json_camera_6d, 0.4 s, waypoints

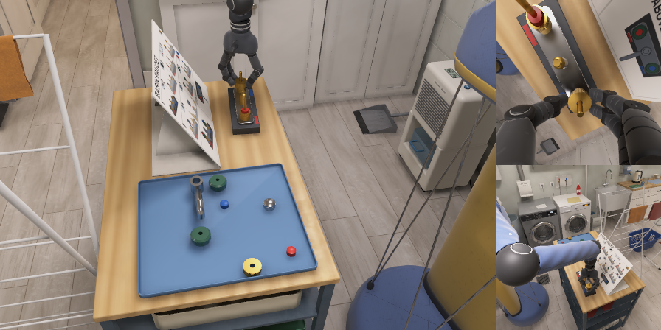R -22 -281 1401, 0 73 69, -92 -28 29, 36, tips 0 -29 177, 15 28 178, -15 31 178. Camera 837, 0 -73 -69
{"arm": {"position": [-0.022, -0.281, 1.401], "rotation": [-0.403, 0.630, -0.664, -0.915, -0.277, 0.293], "gripper": 0.036, "thumb": [0.000, -0.029, 0.177], "index": [0.015, 0.028, 0.178], "middle": [-0.015, 0.031, 0.178]}}

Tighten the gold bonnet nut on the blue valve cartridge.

{"arm": {"position": [-0.022, -0.282, 1.402], "rotation": [0.292, 0.657, -0.695, -0.957, 0.202, -0.211], "gripper": 0.045, "thumb": [0.000, -0.035, 0.177], "index": [0.015, 0.032, 0.178], "middle": [-0.015, 0.032, 0.178]}}
